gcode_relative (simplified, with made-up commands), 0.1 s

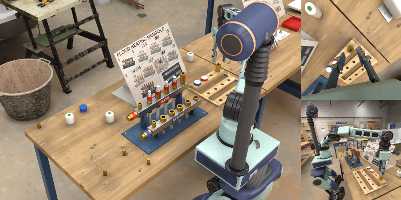R 474 -467 117, -1 1 -100, -52 -86 -1, 45. Base. Camera -569 1048 1253, 57 -54 -62, -69 -72 0

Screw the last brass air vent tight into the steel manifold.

G91 G1 X0.0 Y-0.7 Z-0.7 A0.0 B0.0 C0.2 S45.4
